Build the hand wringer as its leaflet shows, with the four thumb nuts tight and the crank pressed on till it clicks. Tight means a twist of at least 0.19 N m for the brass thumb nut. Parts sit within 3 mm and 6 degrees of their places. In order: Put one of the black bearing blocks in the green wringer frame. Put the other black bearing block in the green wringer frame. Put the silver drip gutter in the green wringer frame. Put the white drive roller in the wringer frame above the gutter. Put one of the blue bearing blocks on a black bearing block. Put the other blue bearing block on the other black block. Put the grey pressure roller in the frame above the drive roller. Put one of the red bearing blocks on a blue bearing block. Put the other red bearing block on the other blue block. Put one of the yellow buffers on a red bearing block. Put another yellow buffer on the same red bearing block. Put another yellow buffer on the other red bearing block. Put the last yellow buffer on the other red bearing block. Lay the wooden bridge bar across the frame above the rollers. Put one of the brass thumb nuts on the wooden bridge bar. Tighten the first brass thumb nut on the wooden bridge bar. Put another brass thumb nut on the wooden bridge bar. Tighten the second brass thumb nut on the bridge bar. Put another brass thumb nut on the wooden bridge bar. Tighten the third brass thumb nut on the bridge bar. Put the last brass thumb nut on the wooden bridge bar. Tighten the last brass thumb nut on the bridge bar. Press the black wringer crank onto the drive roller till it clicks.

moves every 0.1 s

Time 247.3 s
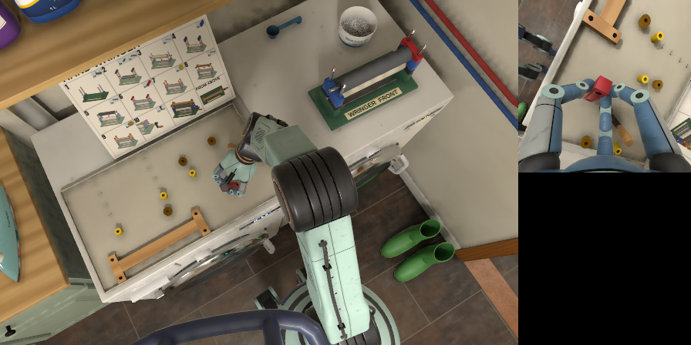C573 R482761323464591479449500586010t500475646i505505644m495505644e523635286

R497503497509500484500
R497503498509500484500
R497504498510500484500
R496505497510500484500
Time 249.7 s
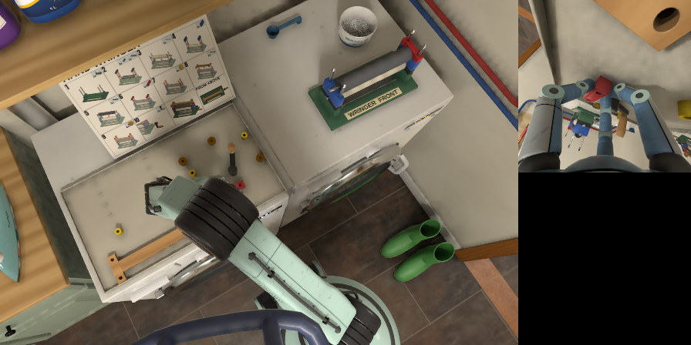C573 R479775321551582527450502586010t500475646i505505644m495505644e488651279

R500503500
hold
R500500500
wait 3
Rt500488500i507501503m494501502
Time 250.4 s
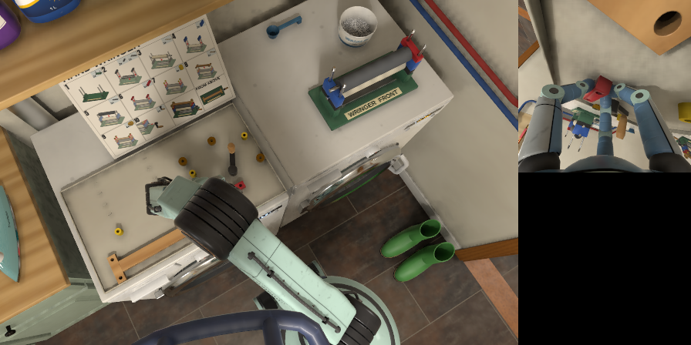C573 R479776321551582527450502586010t500475646i505505644m495505644e488652279

Rt500486499
Rt500487498m494502502
Rt500487499i508503503
Rt500497501i513505505
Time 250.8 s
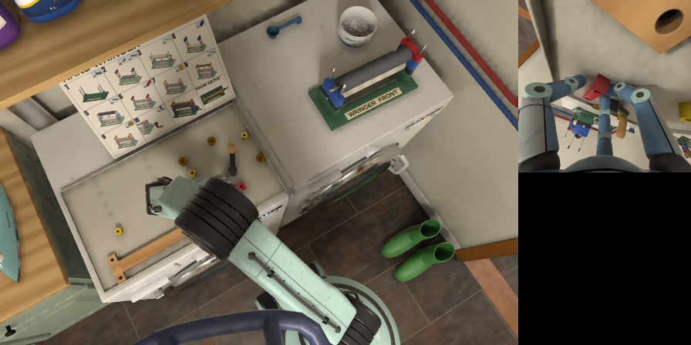C573 R479776321551582527450502586024t500460644i507505645m489506646e488652279

Rt500502502i516506506
Rt500505501i518506506
Ri518506506
Ri518506506
Ri518505506
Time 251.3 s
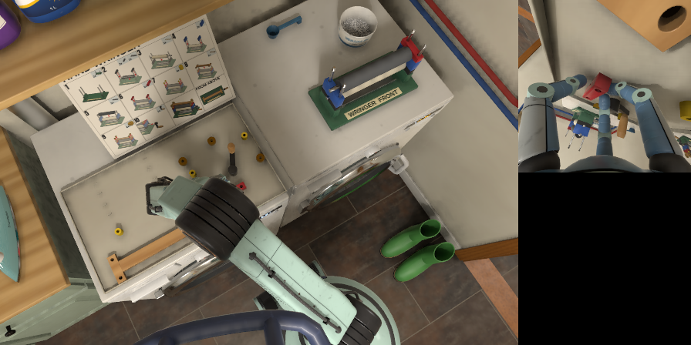C573 R479775321551582527450502587025t500462646i509505645m489506646e488651279

hold
Ri519505506
hold
R498501501i519504506
R497499502
R497491502i518505505
R498485501i517508505
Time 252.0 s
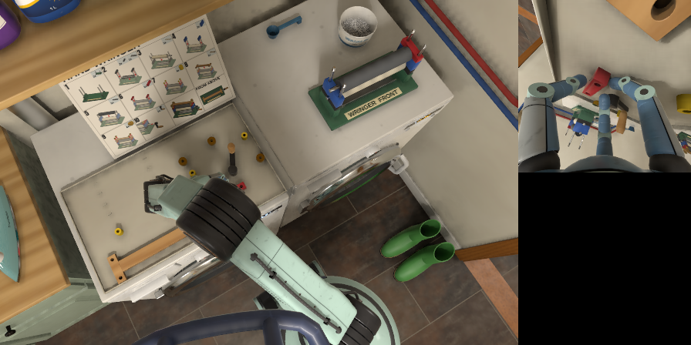C573 R478773322551582527450502586033t500462646i522507650m489506646e489650278

R499489500i507508502
R500496500i492501498
Rt500499501i487496497
Ri488495497
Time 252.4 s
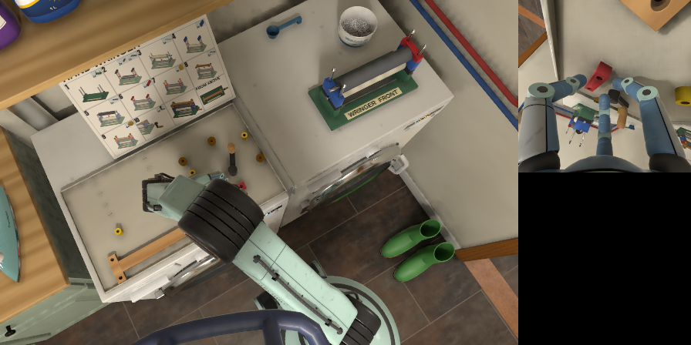C573 R478771322551582527450502586031t500462646i517509649m489506646e490649277

Ri493496498
hold
Ri498499499
hold
R500499500499500501500
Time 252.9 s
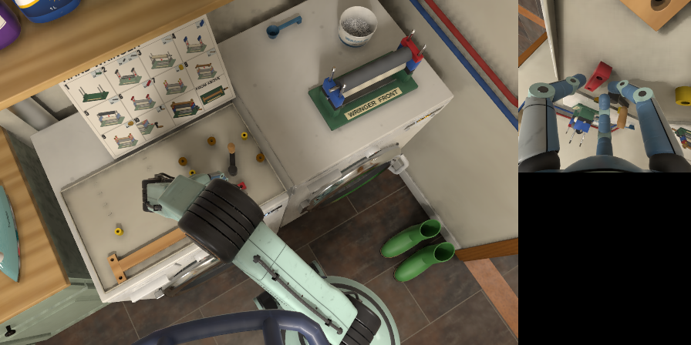C573 R478771322551582527450502586028t500461647i512507647m489506646e490649277

R501497500496500507500
R501494500493500513500
R501492500492500516500
R501492499492501516500
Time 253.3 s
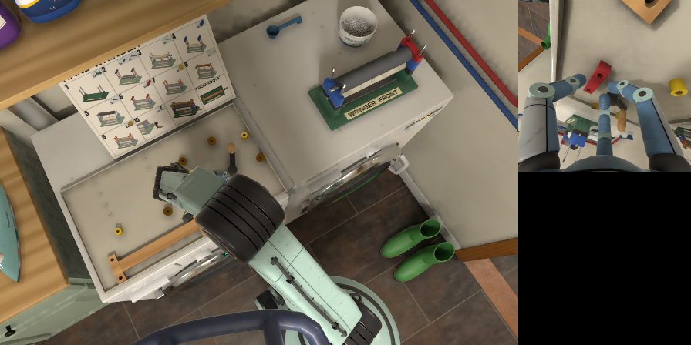C573 R478768321534592518450501586028t500461647i512507647m488506646e497642277

R501492499491501516500
R501493500491500516500
R501493500491500517500
R502493499492501516500
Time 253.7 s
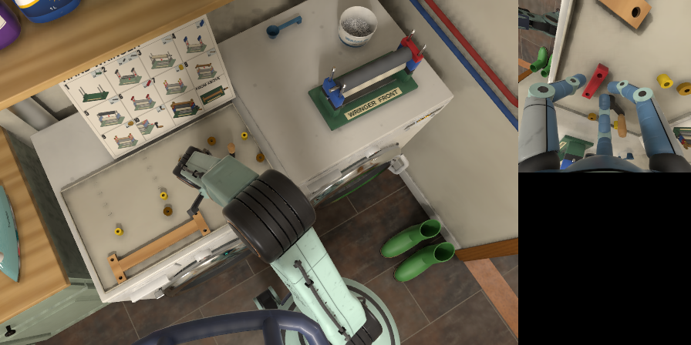C573 R478765321511599506450500587028t500461647i512507647m488506646e508636277

R501495499494501512500
R500498499495500509500
hold
hold
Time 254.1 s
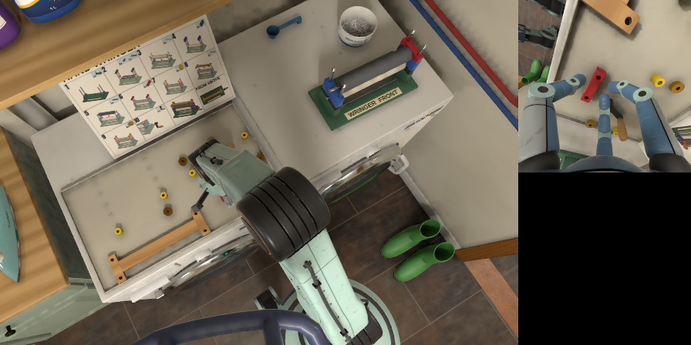C573 R478765320500600500450500587028t500461647i512507647m488506646e513634278

hold
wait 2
R500509499
R500518499
R500520500
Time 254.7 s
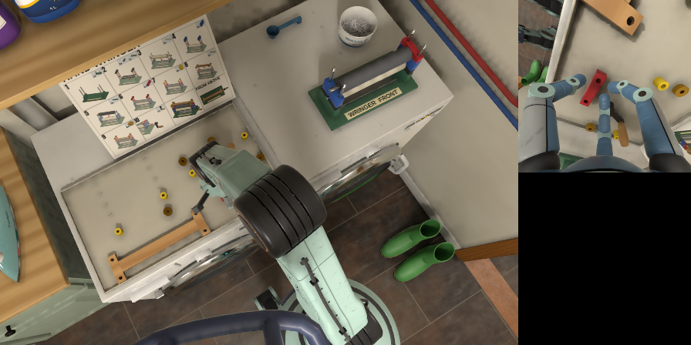C573 R478768320500600500450500587028t500461647i512507647m488506646e511636279

R500518500
R500515499500499501500
R500511499
R501506500500500500500
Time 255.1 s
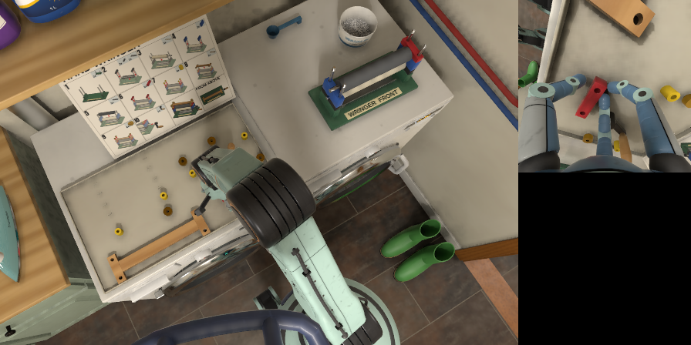C573 R478775320500600500450500586028t500461647i512507647m488506646e508639283

hold
R500500500
hold
Rt500506500i498499500m502499500
Rt500512500
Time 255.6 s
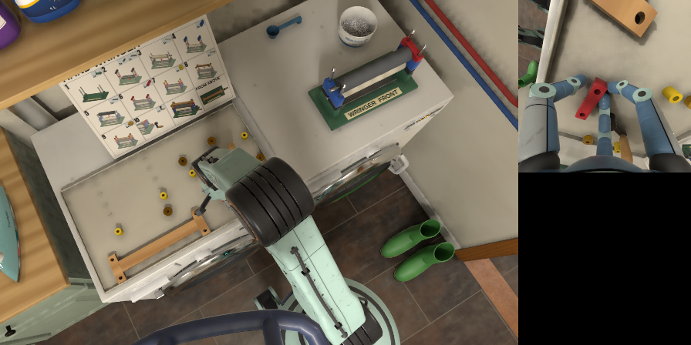C573 R478775320500600500450500587024t500464647i511506647m489506646e508640283

Rt500512500i498499500
Rt500512500
Rt500505500
Rt500509496i487492492m513492492
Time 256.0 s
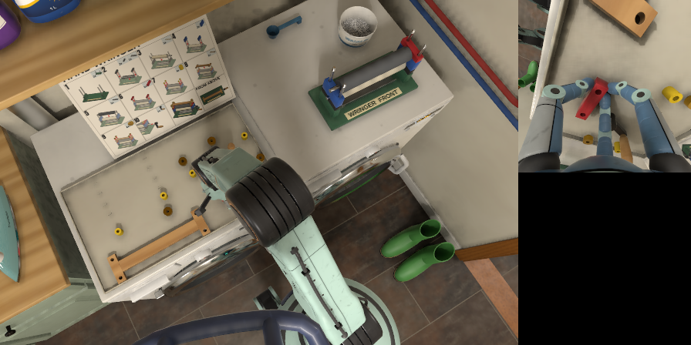C573 R478775320500600500450500587017t500474648i510507647m490507647e508640283

Rt500518490i476484481m524485482
Rt500525486i470481473m529482474
R501498501i474483477m526484477
R504487504500498500500t500525487i473483476m526484477
